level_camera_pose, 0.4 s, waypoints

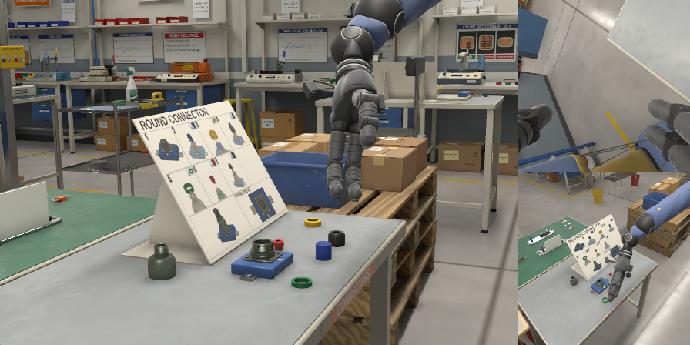R 142 179 1000, -8 64 -76, -16 75 64, 102, tips 0 -67 177, 15 57 178, -15 57 178. Camera 1246, 0 19 98, 100 2 0
R535545500492564424484575564102t500500500i500500500m500500500

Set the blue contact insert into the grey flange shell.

R535549509493577436538561570070t500515500i500481487m500481487
